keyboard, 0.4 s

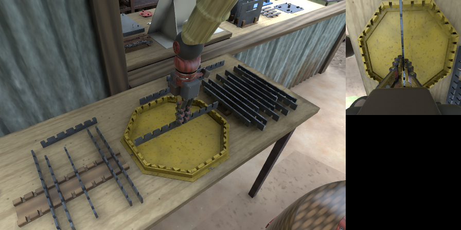R 45 570 574, -3 100 -2, -58 0 81, 6. Base. Camera 662, 2 69 72, 100 -3 0

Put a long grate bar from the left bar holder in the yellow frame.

> d2 f15 w2 x5
